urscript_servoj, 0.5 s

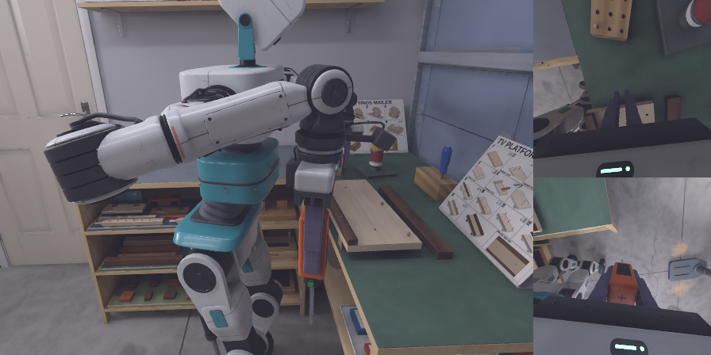R joints 92 95 -75 125 -80 104 32, 298 -421 232, -1 0 -100, -2 -100 0, 42. L joints 65 94 -77 121 85 -79 -47, 321 433 98, 0 0 -100, 96 27 0, 12. Torso joints 388. Base. Camera 338 -871 542, -23 90 -36, 97 24 -2
servoj([1.5989, 1.6621, -1.3086, 2.1763, -1.3963, 1.8214, 0.5517]) # right
rq_move(172) # right
servoj([1.1261, 1.6373, -1.3368, 2.1038, 1.4921, -1.3728, -0.8185]) # left
rq_move(231) # left
set_torso([0.388])
set_base([0.000, 0.000, 0.0000])

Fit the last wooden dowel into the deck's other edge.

servoj([1.5991, 1.6616, -1.3079, 2.1771, -1.3965, 1.8225, 0.5529]) # right
rq_move(192) # right
servoj([1.1308, 1.8745, -1.4812, 1.9601, 1.5680, -1.2227, -1.2043]) # left
rq_move(225) # left
set_base([0.000, 0.000, 0.0001])
